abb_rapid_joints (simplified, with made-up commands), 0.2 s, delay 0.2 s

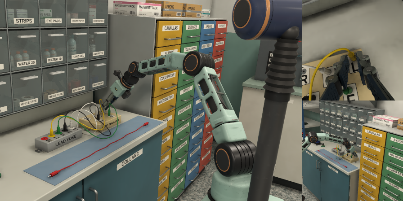R joints 33 41 21 71 6 34 -28, 767 -191 950, 64 7 -76, 6 -100 -4, 18. Torso joints 219. Base. Camera -214 887 1431, 52 -80 -29, -83 -56 6
MoveAbsJ [33.1,40.8,21.3,70.5,6.0,34.2,-27.7], v10, fine, tool0;
g_MoveTo 18.4;
Set_torso [218.8];
Set_base [0.0,0.0,0.0];

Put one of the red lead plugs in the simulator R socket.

MoveAbsJ [38.6,31.0,24.4,78.0,6.9,36.5,-30.6], v300, fine, tool0;
g_MoveTo 22.6;
Set_torso [218.0];
Set_base [0.1,0.0,0.0];
